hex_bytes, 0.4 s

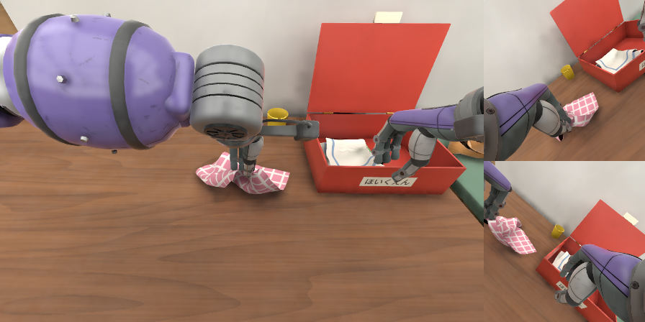R 259 277 286, 0 100 0, -17 0 98, 28, tips 15 26 124, 21 68 125, 4 68 125, -13 69 121. L 13 298 303, 0 100 0, -10 0 -100, 0, tips 14 -38 125, 20 -50 126, 3 -49 126, -12 -47 122. Base. Head 0 43. Camera 434, 0 68 73, 100 0 0

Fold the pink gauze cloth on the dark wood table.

800800800800800800B5B80080080080080080080080080080080080079F95393180F80184FFFF800800800800800800800800800800800800800800800800800
